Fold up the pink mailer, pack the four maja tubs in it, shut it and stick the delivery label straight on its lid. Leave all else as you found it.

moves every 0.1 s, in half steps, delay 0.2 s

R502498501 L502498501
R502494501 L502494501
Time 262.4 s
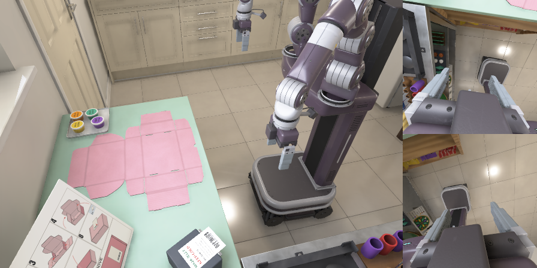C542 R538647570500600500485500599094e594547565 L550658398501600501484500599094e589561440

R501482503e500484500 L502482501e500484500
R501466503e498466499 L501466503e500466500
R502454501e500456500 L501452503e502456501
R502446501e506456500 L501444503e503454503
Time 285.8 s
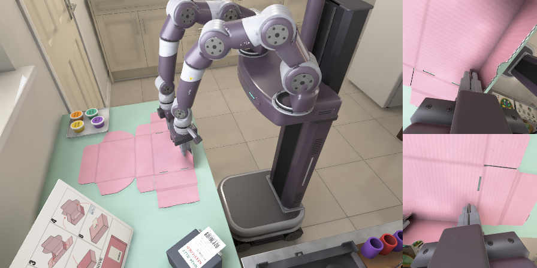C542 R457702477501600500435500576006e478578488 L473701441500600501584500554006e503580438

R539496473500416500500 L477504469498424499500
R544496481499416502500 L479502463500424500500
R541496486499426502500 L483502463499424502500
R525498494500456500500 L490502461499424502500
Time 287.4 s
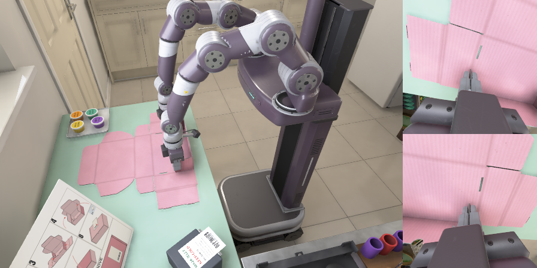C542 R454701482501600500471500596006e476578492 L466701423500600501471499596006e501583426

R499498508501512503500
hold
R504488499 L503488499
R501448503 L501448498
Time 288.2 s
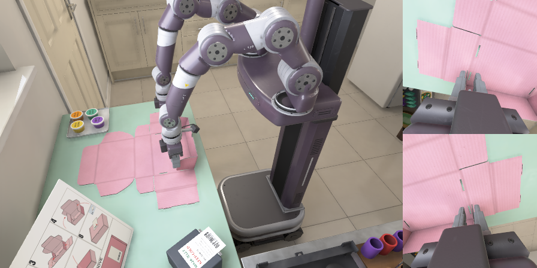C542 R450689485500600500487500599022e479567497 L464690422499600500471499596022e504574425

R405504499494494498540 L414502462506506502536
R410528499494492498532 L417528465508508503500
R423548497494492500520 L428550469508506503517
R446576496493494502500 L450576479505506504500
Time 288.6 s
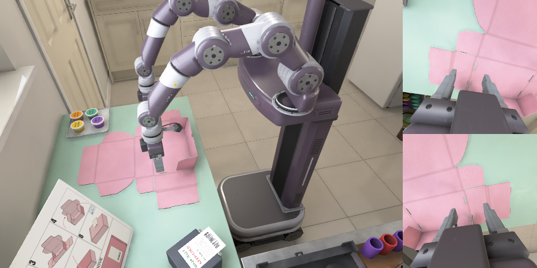C542 R431687485502600496484504599079e472577501 L447687414500600504475496597079e496584419

R469586498493496502500 L472586488504506506500
R489556501 L491556497
hold
R504498501
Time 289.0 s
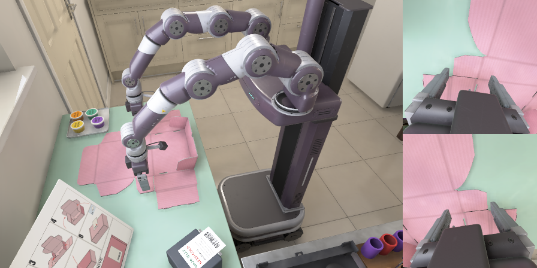C542 R421703485503600492480509597094e467596503 L437703410499600509480491597094e491602416

hold
R502502501 L500502500
R505514504 L497512501
R508522507 L499520502
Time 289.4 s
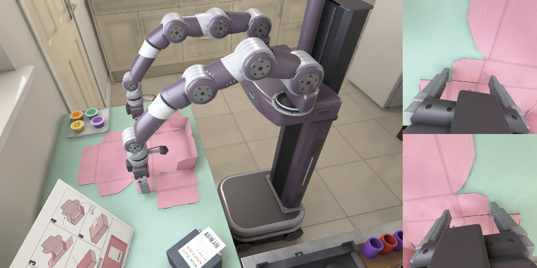C542 R421703485502600491480509597094e467596503 L437703410498600509480491597094e491602416

R507518504 L504518501
R506510502 L502512501
R504508501 L502508501
R502508501 L502510501500500500500
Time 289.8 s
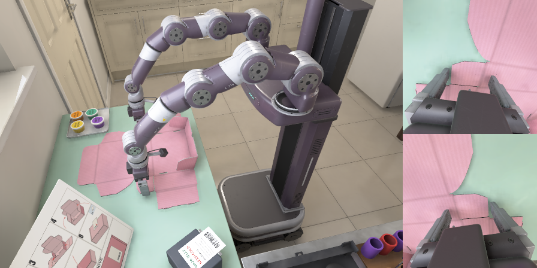C542 R422707486502600491479509597094e467598503 L437707410498600509480491597094e491605416

R500506500
hold
hold
R501502498 L503504503
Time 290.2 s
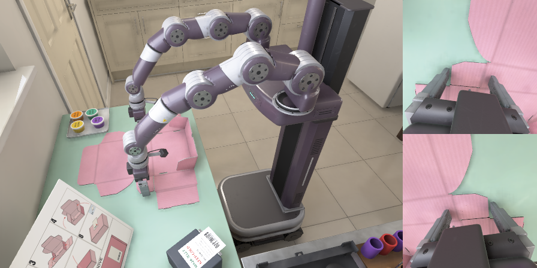C542 R422708486502600492480508598094e467599502 L437707410498600508479492597093e491606417

R501500496 L502500505
R501500492 L503500510
R502500488 L501500515
R505500487498498499500 L501500515
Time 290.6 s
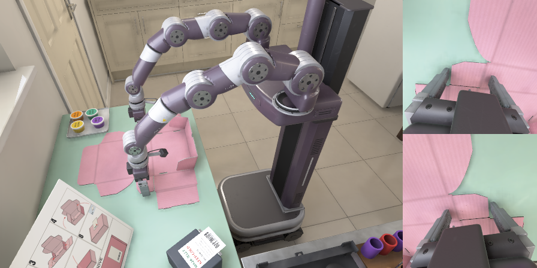C542 R422708485502600492480508598094e467599502 L437707410498600508479492598094e491606417

R506500487 L499500515
R506500487
R506498487 L499498515
R506490487 L499488515
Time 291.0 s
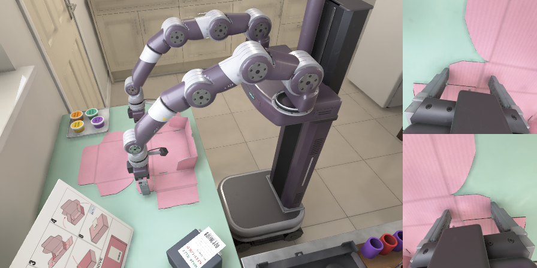C542 R422708485502600493480507598094e468599501 L437707411499600507479493598094e491606418

R507478486 L499478515
R506470483 L498470518
R507466479 L499466521
R508466475 L497466527
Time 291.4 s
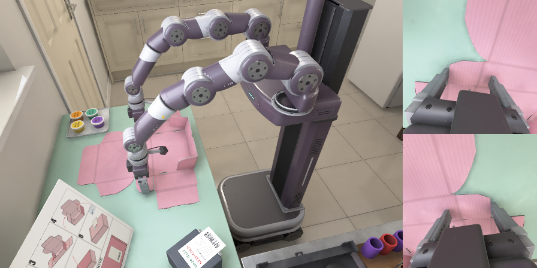C542 R422704484502600494480506598094e468596501 L437704412499600506479494598094e491602418

R509468474 L497468528
R510470470 L497470533
R510474472 L498474531
R504484493 L502486507
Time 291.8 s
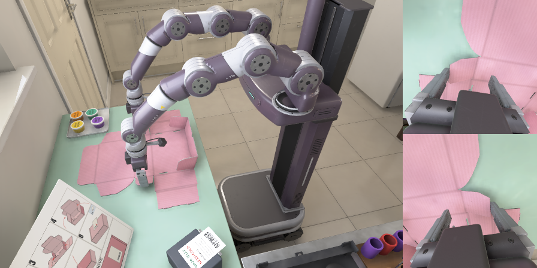C542 R422697481501600494480506598094e469589499 L436696415499600506479494598094e491595421

R499500521 L507500479
R493520538 L509522463
R495540540 L510542463
R499552523 L507550479
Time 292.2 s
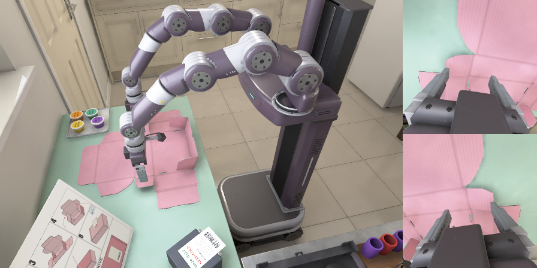C542 R422696483502600492479508597094e469589501 L436696412498600508479492597094e492595418

R501546504 L502546494
R503526499 L502526501
hold
R502498501
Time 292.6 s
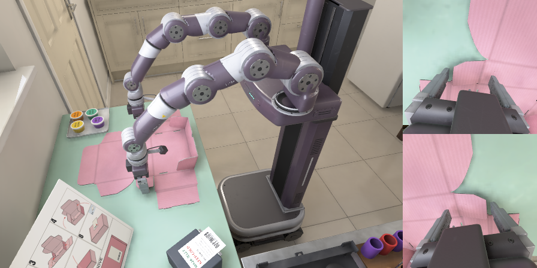C542 R422706486503600492479509597094e467597503 L437705410498600509479491597094e491604416

hold
L501500503
R503498491 L500502513
R507496479 L501500522
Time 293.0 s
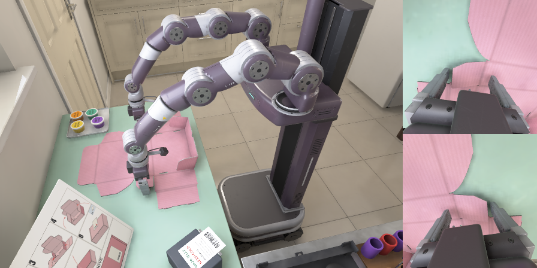C542 R422706486502600492479509597094e467597503 L437705410498600509479491597094e491603416

R507482479 L501484522
R506466483 L500466519
R507462479 L499460523
R508464477498500499500 L498462525
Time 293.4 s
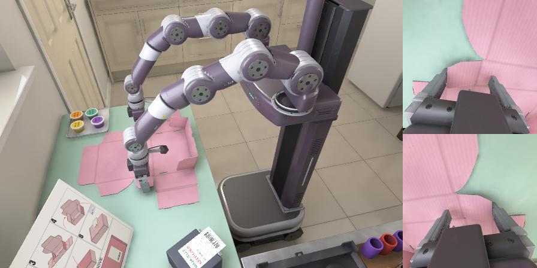C542 R422702482502600492479508597094e468594500 L437702414498600508479492597094e491600419

R508464471496500501500 L494464530504500501500
R510468465492502499474 L494466536508502501474
R511478462486502497500 L495478540512502502500
R512492458482500496467 L494492542518500504461
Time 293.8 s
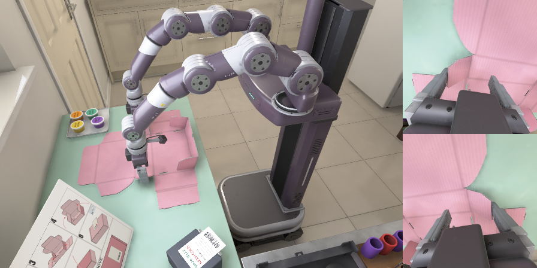C542 R424695476502599489480511597073e470588498 L435695420498599511480489597079e491594422

R511510455482500496500 L493510546518500504500
R512522453484500497495 L492522548516500503494
R512530460486500497500 L494530542514500503500
R508532469490500499500 L495532532510500501500
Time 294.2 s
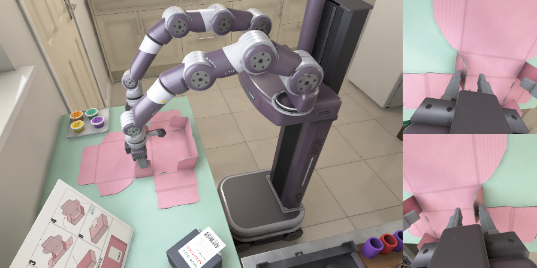C542 R425696468504598479481522596035e470591496 L434696429496598521480479596034e491597423

R507528479494500498500 L497528520506500502500
R505522487 L500522513
R504512495 L502512507
R503498503 L503498499
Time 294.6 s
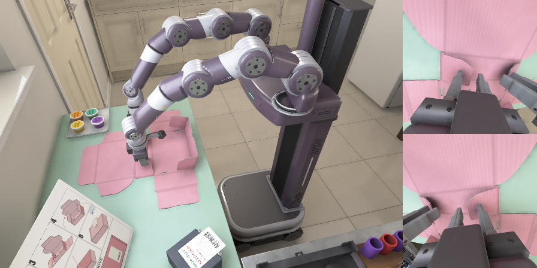C542 R427702461506596473481527594035e470598494 L432702435495596527480473594034e490604425

R499468523508500503500 L507468479494500500500
R494440542513500505500 L512440460486500497500
R490434560518500504500 L516432442482500496500
R490442573520500503503 L520442431480500495504
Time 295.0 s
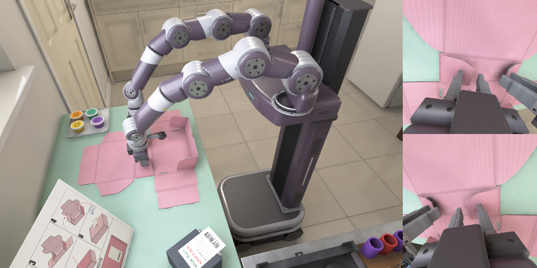C542 R426699464505597476481524595035e470591496 L433699432495597524480476595034e491597424

R496446579516500503500 L529448428484500497500
R510450582510500501500 L541450430489500496500
R525466587508500501500 L558466431492500497500
R538486591506500500521 L570486431494500498521
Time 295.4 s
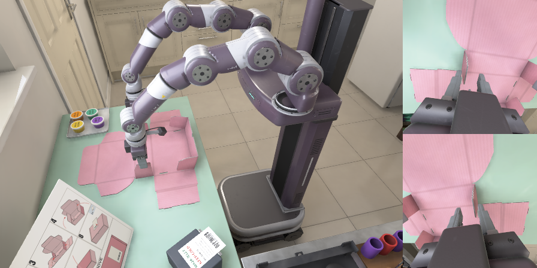C542 R425687479502599487480513597038e472578502 L438687417497599512480487597038e494584419

R543508589504500499500 L577506436
R547524584504500499522 L577522442497500497522
R548542576 L574542451
R547556565502500501512 L571558461498500499512
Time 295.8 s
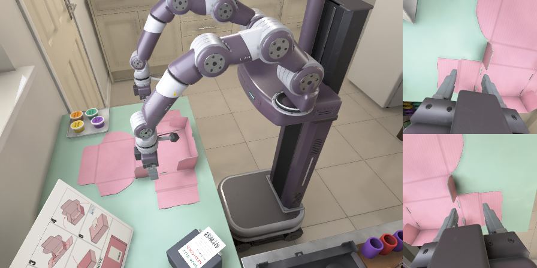C542 R434687500502600491480510598082e473571511 L454687402498600509480490597081e501578411

R547572548 L562572475
R542574531 L551572486
R526548517 L532548494498500499500
hold
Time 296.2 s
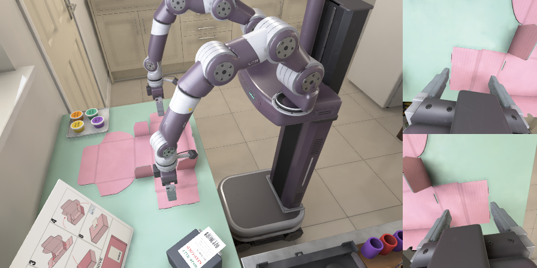C542 R444701510502600491480509598094e470579517 L467701396498600509480491597093e503585406

hold
R504498501
Re498502499 L504500501e506508502
R504510501 L506510502
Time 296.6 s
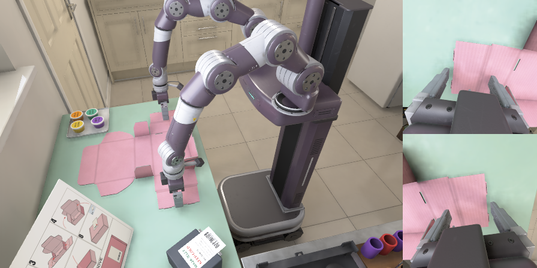C542 R445703511502600492480509598094e470580518 L469703396498600509480491598093e503586406

R504518501 L506518502
R502516501 L506518502
R502512501 L504512501
R502510501 L502510501
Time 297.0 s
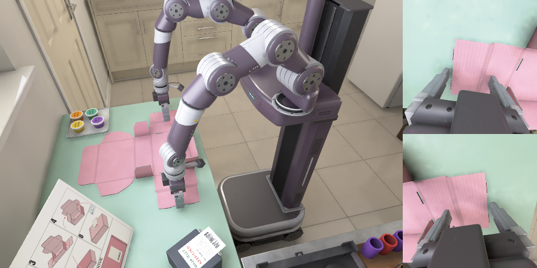C542 R445706511502600492480509598094e469583518 L469706396498600508480491598093e504589406

R500508500 L502510501
hold
hold
R501502498 L501504503
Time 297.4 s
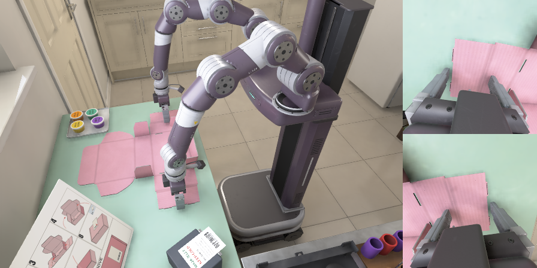C542 R445707511501600492480508598093e469584517 L469707396498600507480493598093e503590406

R502500494 L500500506
R503498491 L501498511
R504498489 L500498513
R502498488 L499500515
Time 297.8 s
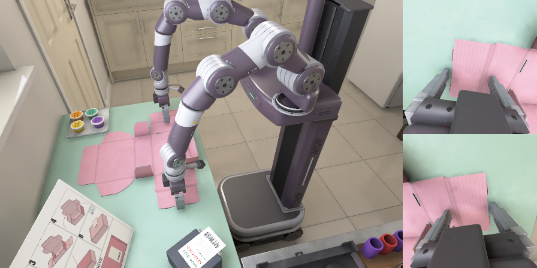C542 R445708511502600493480507598094e469584517 L469707397499600507480493598094e503589407

R502498488 L498500512
R504500489 L500500513
R504498489 L500498513
R506488489 L500490513
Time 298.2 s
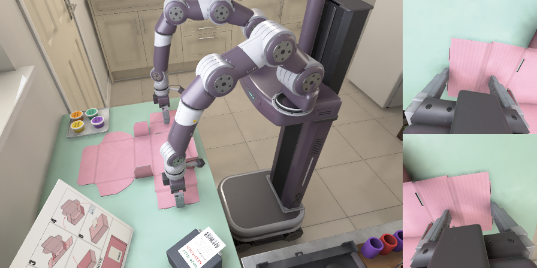C542 R445707510501600493481507598094e469584516 L469707398499600507480493598094e503589407

R506478489 L499480515
R505472485 L500472517
R506470483 L502470520
R507468479 L500468523
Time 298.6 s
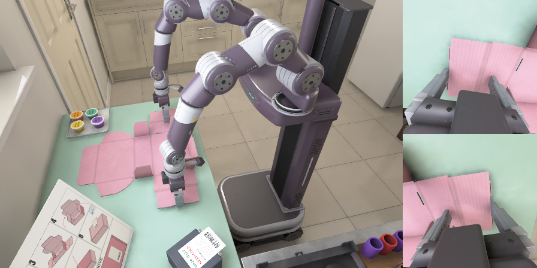C542 R445704509501600494481506598094e470580515 L469703398498600506480494598094e503586408

R508468475 L499470527
R508470471 L498470531
R510474472 L498474529
R504484493 L502486507
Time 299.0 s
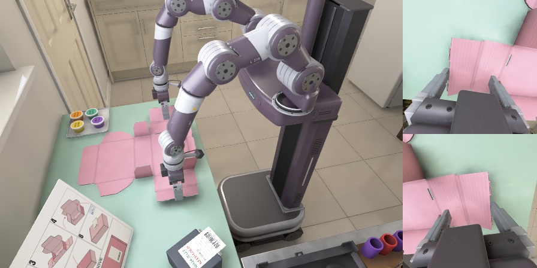C542 R446697507501600494480506598094e472574513 L468697401498600506480494598094e505579411

R497498520 L508498482
R492518535 L510520465
R493538538 L510540463
R497548522 L505548479
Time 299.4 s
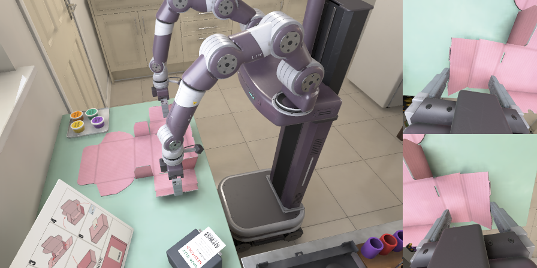C542 R446695508501600492480508598094e472574516 L469695400498600508480492598093e505580408

R500546506 L501546496
R503528499 L502528501
R504508499
hold
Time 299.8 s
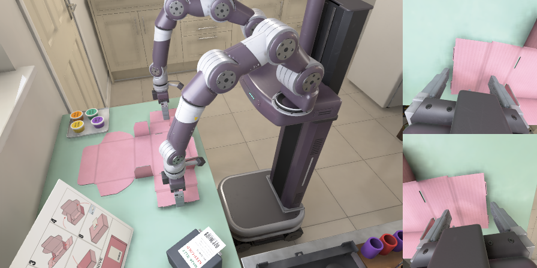C542 R445706511502600492480509598094e469582518 L469705396499600509480491598093e504588406

hold
R500504500 L498484512
R499508497 L495474521
R501504492 L494480523
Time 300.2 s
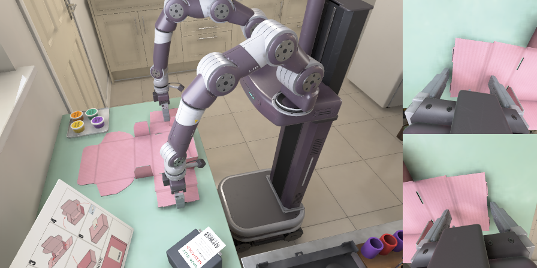C542 R445705511502600492480509598094e469582518 L470705396498600508480491598093e504587406

R505498487 L497490520
R507484486 L500490513
R506472487 L501484509
R504468489 L499480510
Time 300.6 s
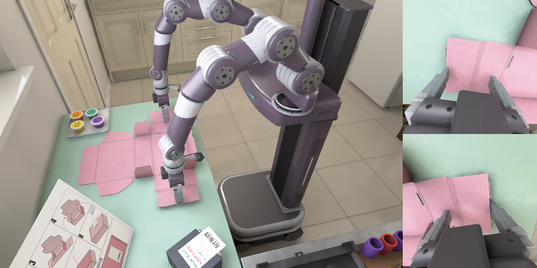C542 R445706509502600492480508598094e470582516 L468701401498600508480492598093e504584409

R504470489 L499480510
R505474487 L501482509498500499500
R508480484 L500482506496500499476
R505482487 L499482508494500498500
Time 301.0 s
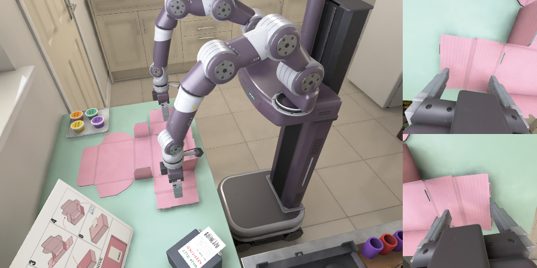C542 R446699506501600492480508598094e472576514 L468697403498600508480492598093e504580411

R503482492502500501476 L499482515492500499460
R503480492506500502500 L497488522492500499476
R504482489509500503460 L497494528492500497478
R506488481510500501476 L497504522
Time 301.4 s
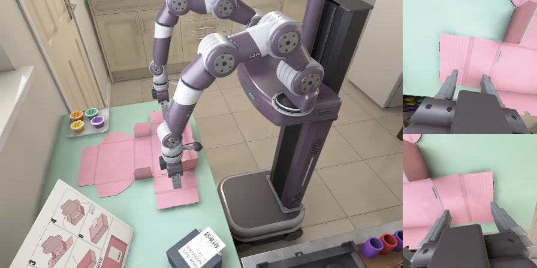C542 R446696504501600493480507598076e473573511 L467694405499600503480497598045e504577415

R508496475508500501478 L499518510
R505506479 L502542501
R505516487 L503556491
R503540499 L506538483
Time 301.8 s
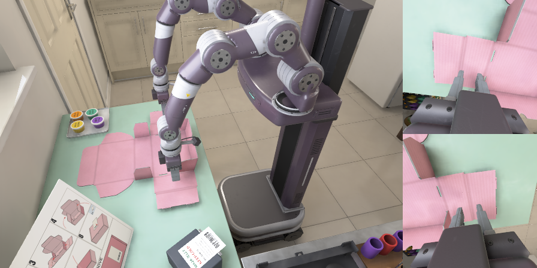C542 R447695499500600499480501598030e474572506 L467699409500600500480500598030e502581417

R501556511 L507512479499500502484
R497538520 L506500481
R496512524500498500484 L505498487498500499470
R497500520 L503496492
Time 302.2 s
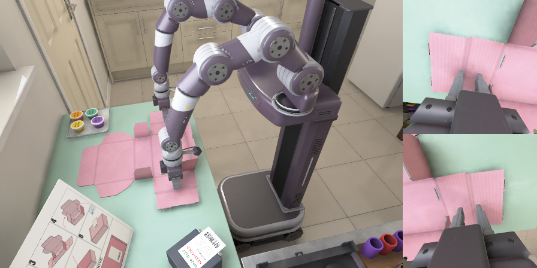C542 R447704501500600499480501598030e471580506 L467704405500600500480500598014e501585414

R499498515
hold
R501498503
R502498501502502501486
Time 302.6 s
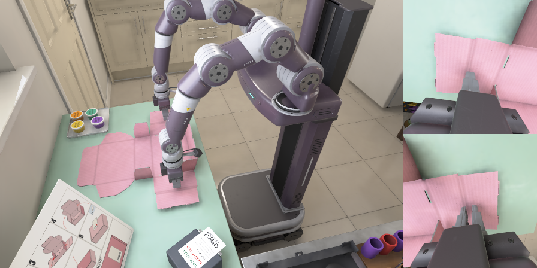C542 R447704504501600499479501598014e471580509 L468704404501600500480500598000e501585414

hold
R502498501499500502500
hold
R502498501500500500500
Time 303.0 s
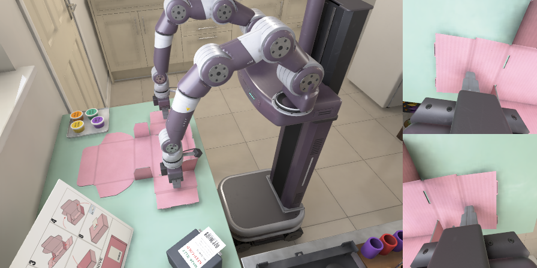C542 R447704504500600500480500598000e471580508 L468704404501600500480500598000e501585414

hold
hold
R501486504496500499500 L501486490504500501500
R499474510492500499523 L502474482508502503522
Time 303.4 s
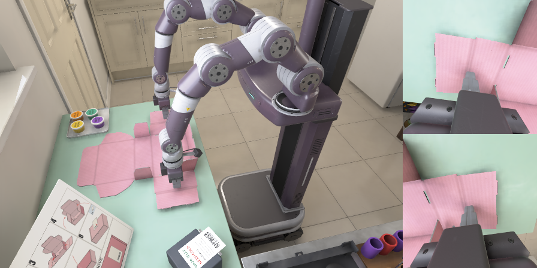C542 R447704504500600500480500598000e471580508 L468704404501600500480500598000e501585414

R497474514492500499500 L503474478508502503500
R499484515494500498540 L505484479506500502540
R499494516496500499528 L505494479506500502531
R497502516496502499537 L504502476506500502540
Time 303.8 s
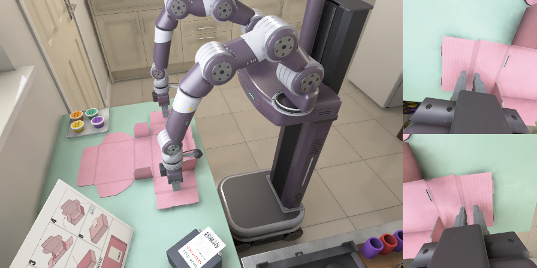C542 R446700506501600495480505598038e472577513 L468700400499600504481496598037e503582409

R498522512494502498500 L505522479504500501500
R502538507496500499514 L505538485504500501512
R501528503 L503530491
R502508501
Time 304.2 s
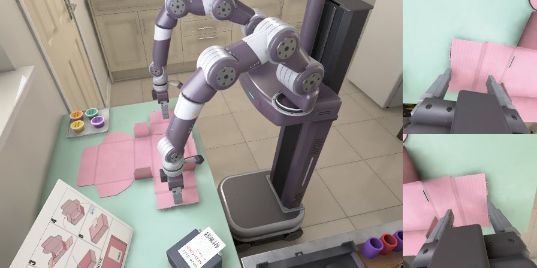C542 R445704509502600492481508598094e470581516 L469704395498600509481491598094e504587405

hold
hold
hold
hold
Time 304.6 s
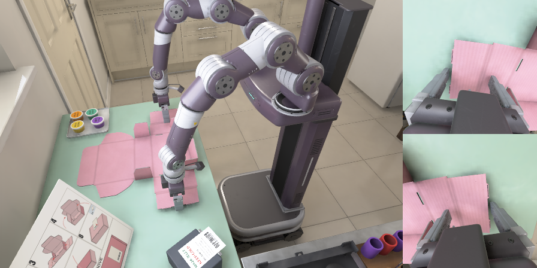C542 R446705509502600492481508598094e470582516 L469705394498600509481491598094e503588404

R501504498 L501502504
R501506496 L501506509
R503504491 L500504513
R505500487 L499500515
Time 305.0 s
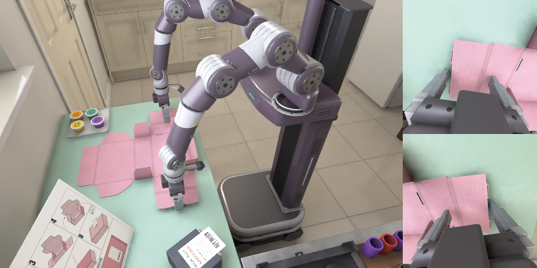C542 R446706509502600492481508598094e469583516 L469706395498600509481491598094e503589405

R504498489 L501498511
Re492498497
hold
hold
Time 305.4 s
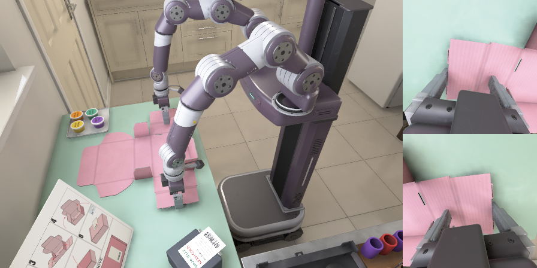C542 R446706507502600493481507598094e469583514 L468706396498600508480492598094e503589406

hold
R505488491 L501488511
R506476487 L501476515
R506472483 L500472519
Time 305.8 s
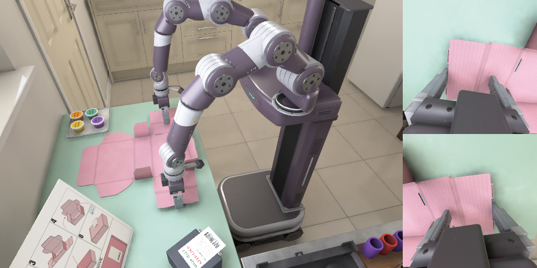C542 R446706507501600493481507598094e469582514 L468706396498600508480492598094e503588406

R506474483 L499474521
R506476481 L499476523
R506478481 L500478523
R507482486 L500482519503502499500
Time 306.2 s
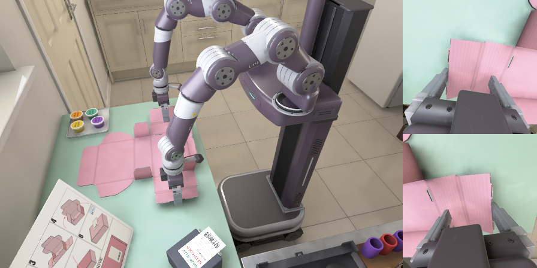C542 R446699504501600493481507598094e471576512 L468699399498600507480493598094e504582408

R506482489500500500476 L502486513499502497476
R506482489504500501500 L499484515496500499500
R505484485506500502460 L500484519494500498460
R508490477508500501476 L500490525492500497476
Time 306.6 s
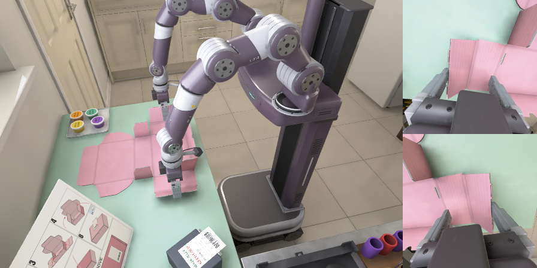C542 R447695502501600495481505598070e473572510 L467695402499600505481495598070e504579411

R507496473508500501481 L497496527492500497477
R507506479 L497506522
R505516487 L499518515
R503540499 L501540503
